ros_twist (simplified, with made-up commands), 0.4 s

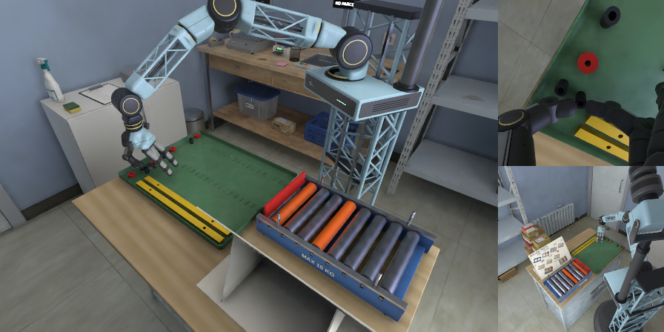R 902 -64 32, -1 1 -100, -86 50 2, 10, tips 0 -18 158, 30 113 166, 0 16 159, -30 113 166. Base. Camera 860 930 715, -30 -74 -60, -93 38 0

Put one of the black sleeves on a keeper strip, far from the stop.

twist: {linear: {x: 0.006, y: 0.007, z: 0.025}, angular: {x: 0.00, y: 0.00, z: 0.00}}
gripper: {position: 0.000}
thumb: {thumb_x: 0.000, thumb_y: 0.000, thumb_z: 0.000}
index: {index_x: 0.000, index_y: -0.025, index_z: 0.014}
middle: {middle_x: 0.000, middle_y: 0.000, middle_z: 0.000}
ring: {ring_x: 0.000, ring_y: -0.025, ring_z: 0.014}
cmd_vel: {linear: {x: 0.000, y: 0.000}, angular: {z: 0.000}}
